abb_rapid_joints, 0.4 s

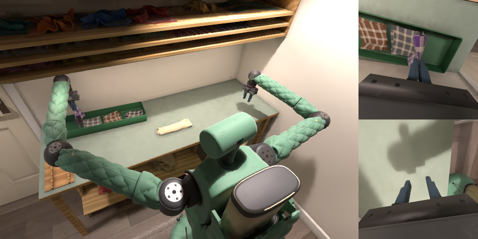R joints 125 89 -115 107 94 -100 -76, 601 -667 132, 0 0 -100, -100 -7 0, 39. L joints 101 50 -92 62 95 -99 7, 939 559 187, 0 -3 -100, 9 100 -3, 5. Torso joints 456. Base. Camera -263 420 1045, 64 -36 -68, -45 -89 4
T_ROB_R: MoveAbsJ [125.5,89.0,-115.0,106.8,93.6,-99.6,-76.3], vmax, fine, tool0;
T_ROB_R: g_MoveTo 38.9;
T_ROB_L: MoveAbsJ [101.4,49.8,-92.1,61.6,94.8,-98.6,6.9], vmax, fine, tool0;
T_ROB_L: g_MoveTo 4.9;
Set_torso [456.4];
Set_base [0.0,0.0,0.0];

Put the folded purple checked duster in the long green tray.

T_ROB_R: MoveAbsJ [125.5,89.0,-114.9,106.8,93.6,-99.7,-76.3], vmax, fine, tool0;
T_ROB_L: MoveAbsJ [99.7,50.3,-93.3,62.4,96.0,-95.9,7.2], vmax, fine, tool0;
T_ROB_L: g_MoveTo 6.3;
Set_torso [455.6];
